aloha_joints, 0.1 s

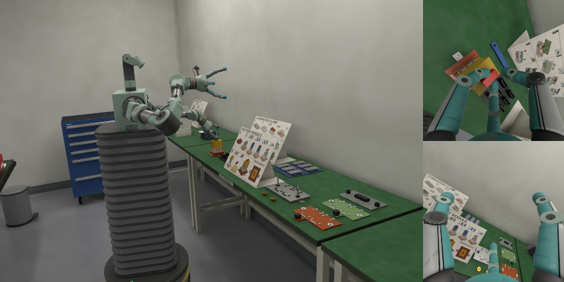R joints 72 66 -35 140 -154 78 -59, 506 -242 1387, 94 32 -7, 33 -94 3, 142, tips 0 -82 147, 71 41 147, -71 41 147. L joints 38 60 -46 103 57 -76 -105, 578 432 947, 62 15 -77, 75 18 64, 22, tips 0 25 146, 14 -8 150, -15 -7 150. Torso joints 456. Base. Camera 197 -1923 1504, 14 96 -24, 99 -16 -6
[0.655, 1.053, -0.798, 1.800, 0.996, -1.333, -1.840, 0.16, 0.000, 0.025, 0.146, 0.014, -0.008, 0.150, -0.015, -0.007, 0.150, 1.263, 1.148, -0.602, 2.449, -2.696, 1.364, -1.032, 1.00, 0.000, -0.082, 0.147, 0.071, 0.041, 0.147, -0.071, 0.041, 0.147, 0.456, 0.000, 0.000, 0.000]

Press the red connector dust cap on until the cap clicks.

[0.667, 1.061, -0.795, 1.813, 1.012, -1.351, -1.834, 0.05, 0.000, 0.026, 0.146, 0.005, -0.005, 0.147, -0.006, -0.004, 0.147, 1.262, 1.150, -0.601, 2.451, -2.695, 1.364, -1.032, 1.00, 0.000, -0.082, 0.147, 0.071, 0.041, 0.147, -0.071, 0.041, 0.147, 0.457, 0.000, 0.000, 0.000]
